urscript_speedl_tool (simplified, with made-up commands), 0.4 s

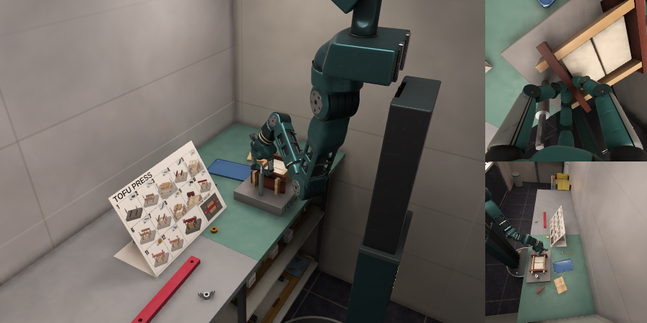R 88 871 1333, 14 98 14, 99 -13 -8, 7, tips 0 -7 151, 17 10 157, -7 4 152. Base. Camera 1001, 0 53 85, 100 1 0

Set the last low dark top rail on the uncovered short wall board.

speedl(in_tool([-0.002, -0.002, 0.019, 0.00, 0.00, 0.00]), a=5)
rq_move(255)
set_thumb([0.000, 0.000, 0.000])
set_index([0.000, 0.000, 0.000])
set_middle([0.000, 0.000, 0.000])
set_base([0.000, 0.000, 0.000])
